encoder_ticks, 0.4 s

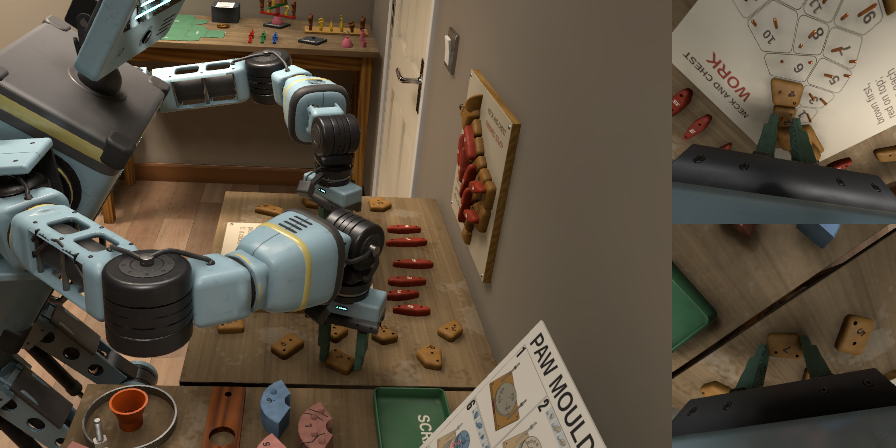R joints 127 51 -99 96 94 -86 -25, 542 -296 17, 0 0 -100, -94 34 1, 44. L joints 131 11 -97 83 100 -86 112, 528 3 56, 0 0 -100, -65 76 0, 18. Torso joints 355. Camera 465 -1131 695, 6 88 -47, 100 -4 6
3491,2629,925,3144,3114,1073,1758,44,3534,2170,943,2991,3190,1072,3320,18,355

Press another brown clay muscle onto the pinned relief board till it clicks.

3504,2628,935,3144,3125,1054,1760,35,3537,2201,944,3034,3187,1073,3336,58,355
